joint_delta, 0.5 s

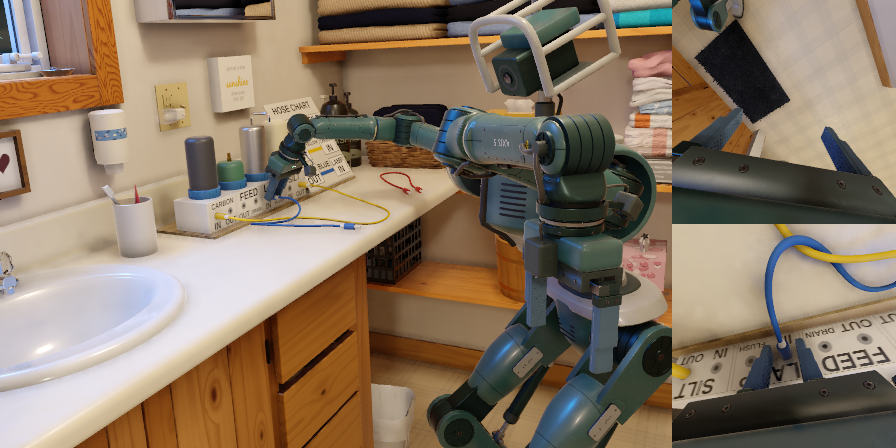R joints 126 79 -120 88 72 -77 54, 489 -582 56, 36 -35 -87, 70 71 0, 32. L joints 114 6 86 81 67 95 91, 355 579 123, 0 0 -100, 0 100 0, 110. Torso joints 255. Base. Camera 747 1157 442, -23 -94 -26, -97 25 -5

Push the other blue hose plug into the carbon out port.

R531519528543500443491500 B500500500
